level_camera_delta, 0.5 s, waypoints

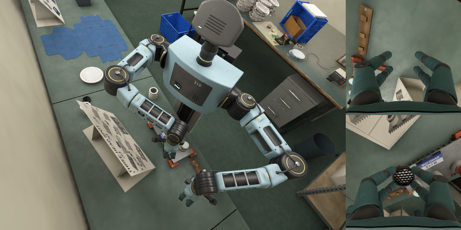R 132 797 286, -1 100 0, 1 0 100, 29, tips 19 -22 130, 19 23 130, -19 23 130, -19 -22 130. L 228 792 96, 0 100 0, -60 0 -80, 46, tips 19 31 131, 19 -31 131, -19 -32 131, -19 31 131. Base. Camera 944, 17 84 52, 98 -19 0

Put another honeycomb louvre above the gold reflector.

R506516500499498499485t499507498i501485495m501485495r501513496 L499500500500500500501t501500500i500500500m500500500r500500500 B500500500
